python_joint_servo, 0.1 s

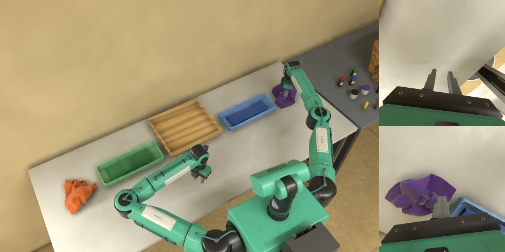R joints 93 42 -92 26 -89 92 -58, 735 -625 81, 0 -1 -100, -67 74 0, 0. L joints 89 37 -82 122 92 -97 25, 461 113 91, 0 0 -100, -86 -51 0, 29. Torso joints 554. Base. Camera -326 536 1566, 58 -28 -77, -46 -89 -2
right.servo_j([1.624, 0.733, -1.608, 0.458, -1.562, 1.602, -1.015])
right.gripper.move(0.000)
left.servo_j([1.549, 0.652, -1.438, 2.124, 1.612, -1.684, 0.434])
left.gripper.move(0.029)
torso.move(0.554)
base.move(0.000, 0.000, 0.000)

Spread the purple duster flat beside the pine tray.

right.servo_j([1.610, 0.762, -1.606, 0.521, -1.559, 1.592, -0.889])
right.gripper.move(0.018)
